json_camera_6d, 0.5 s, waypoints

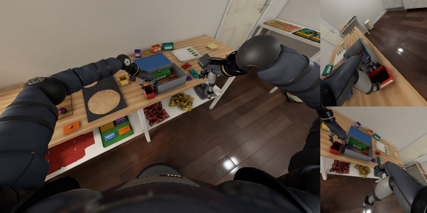R 192 -89 455, 0 57 82, -5 -82 57, 96, tips 15 -12 123, 21 106 124, 4 106 125, -13 107 122, -28 104 102. L -77 -124 697, 0 57 82, -94 28 -19, 43, tips 14 -18 124, 24 -76 126, 6 -76 125, -10 -41 61, -22 -40 54. Base. Camera 572, 0 -57 -82
{"right": {"position": [0.192, -0.089, 0.455], "rotation": [-0.999, 0.038, -0.026, -0.045, -0.819, 0.572], "gripper": 0.096, "thumb": [0.015, -0.012, 0.123], "index": [0.021, 0.106, 0.124], "middle": [0.004, 0.106, 0.125], "ring": [-0.013, 0.107, 0.122], "little": [-0.028, 0.104, 0.102]}, "left": {"position": [-0.077, -0.124, 0.697], "rotation": [0.340, 0.773, -0.536, -0.941, 0.279, -0.194], "gripper": 0.043, "thumb": [0.014, -0.018, 0.124], "index": [0.024, -0.076, 0.126], "middle": [0.006, -0.076, 0.125], "ring": [-0.010, -0.041, 0.061], "little": [-0.022, -0.040, 0.054]}, "base": [0.000, 0.000, 0.000]}

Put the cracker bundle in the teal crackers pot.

{"right": {"position": [0.191, -0.089, 0.454], "rotation": [-0.999, 0.037, -0.025, -0.045, -0.819, 0.572], "gripper": 0.096, "thumb": [0.015, -0.012, 0.123], "index": [0.021, 0.106, 0.124], "middle": [0.004, 0.106, 0.125], "ring": [-0.013, 0.107, 0.122], "little": [-0.028, 0.104, 0.102]}, "left": {"position": [-0.087, -0.128, 0.689], "rotation": [0.368, 0.764, -0.530, -0.930, 0.302, -0.211], "gripper": 0.050, "thumb": [0.015, -0.014, 0.124], "index": [0.024, -0.080, 0.126], "middle": [0.006, -0.080, 0.125], "ring": [-0.010, -0.041, 0.065], "little": [-0.022, -0.040, 0.058]}, "base": [0.000, 0.000, 0.000]}
